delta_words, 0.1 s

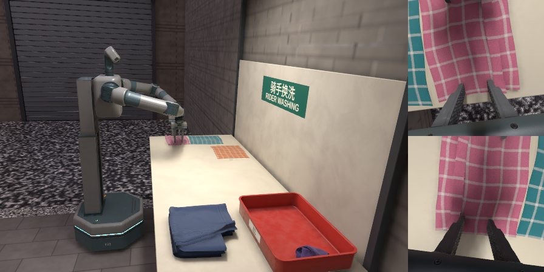R -189 747 2302, -2 99 12, 98 0 20, 49. L -229 747 2494, 2 99 -11, -98 0 -21, 49. Base. Camera 775, 1 29 96, 100 -4 0

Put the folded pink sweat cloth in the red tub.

R down 2 L right 1 down 1 tipaway 0
